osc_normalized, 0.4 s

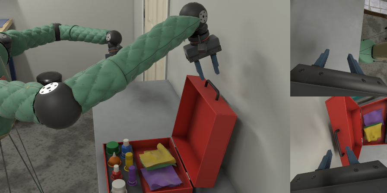R 924 -388 404, 34 0 -94, -94 -1 -34, 44. L 658 248 145, 0 -53 -85, -100 0 0, 59. Base. Camera 532 -1376 831, 15 88 -45, 99 -17 1

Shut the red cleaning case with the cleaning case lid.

[0.056, 0.002, -0.156, 0.000, 0.000, 0.000, 0.26, 0.000, 0.000, 0.000, 0.000, 0.000, 0.000, -0.07, 0.000, 0.000, 0.000]
